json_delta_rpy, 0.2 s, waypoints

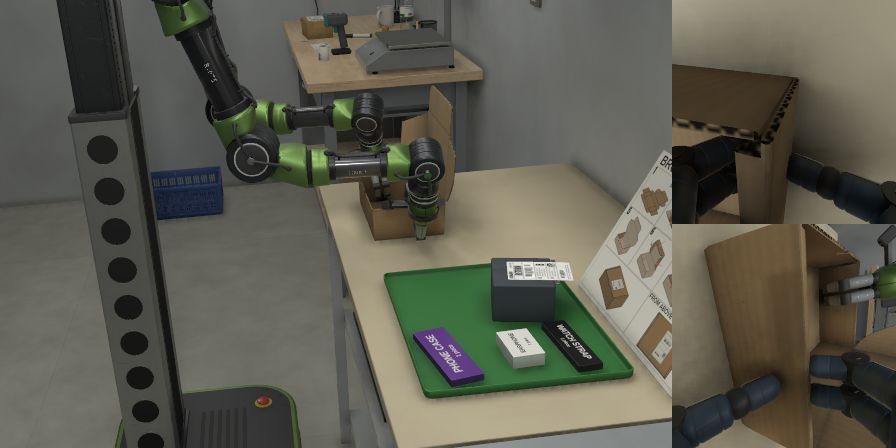R 537 -115 875, 2 86 -51, -1 51 86, 18, tips 0 -11 127, 12 24 131, -12 24 131. L 498 123 831, 13 -16 -98, 2 99 -16, 2, tips 0 8 123, 12 -11 130, -12 -11 129. Base. Camera 211 -1882 1589, 8 92 -38, 99 -11 -5

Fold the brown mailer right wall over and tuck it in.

{"right": {"position": {"x": -2.0, "y": 2.3, "z": -13.0}, "rotation": {"roll": -0.4, "pitch": 0.7, "yaw": -0.1}, "grip": 0.02, "thumb": {"thumb_x": 0.0, "thumb_y": 1.0, "thumb_z": -1.0}, "index": {"index_x": 0.0, "index_y": -9.5, "index_z": -2.0}, "middle": {"middle_x": 0.0, "middle_y": -10.5, "middle_z": -2.0}}, "left": {"position": {"x": -2.0, "y": 0.0, "z": -13.9}, "rotation": {"roll": -0.3, "pitch": 0.6, "yaw": -0.2}, "grip": 0.00, "thumb": {"thumb_x": 0.0, "thumb_y": -10.7, "thumb_z": -3.8}, "index": {"index_x": 0.0, "index_y": 14.8, "index_z": -6.6}, "middle": {"middle_x": 0.0, "middle_y": 12.9, "middle_z": -5.6}}, "base": {"forward": 0.0, "left": 0.1, "turn_left": 0.0}}
